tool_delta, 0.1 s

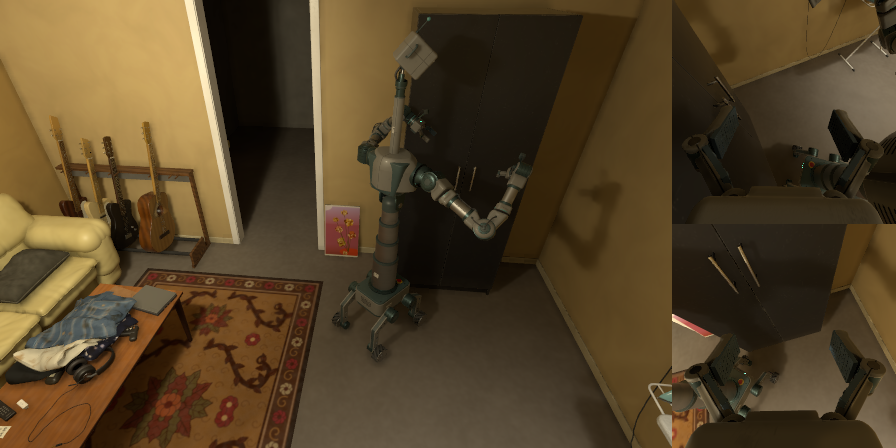R 894 863 1678, 18 58 80, 94 14 -31, 96. L 548 760 1969, 73 52 -45, -54 4 -84, 96. Base. Camera 1660, 0 57 82, 100 0 0

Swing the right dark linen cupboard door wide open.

R501498500 L499500498 B497474527
